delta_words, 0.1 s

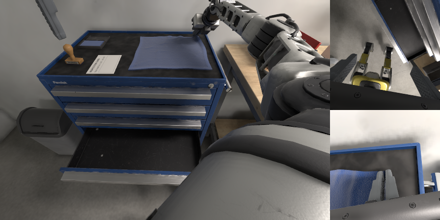R 159 268 780, -22 70 68, 97 10 21, 5. L -185 62 159, 0 100 0, 73 0 68, 110. Camera 1259, 0 74 67, 100 0 0

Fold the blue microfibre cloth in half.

R left 1 up 32 near 9 tipnear 1 ccw 7 tipright 1 open 2 L near 1
